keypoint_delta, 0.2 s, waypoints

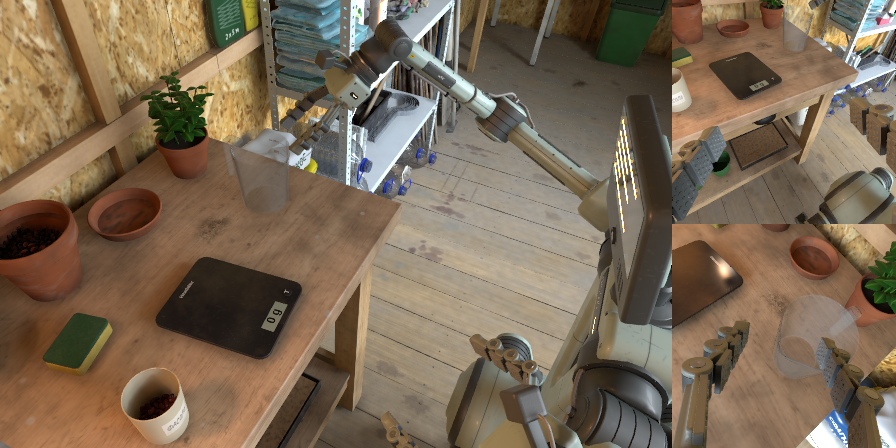R -76 543 800, -72 67 -18, -28 -5 96, 70. L 108 502 270, -43 42 80, 78 -28 56, 116. Camera 749, 0 70 71, 100 -1 0

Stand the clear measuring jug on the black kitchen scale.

R495506497498500504502500505 L500500500500500500500500500
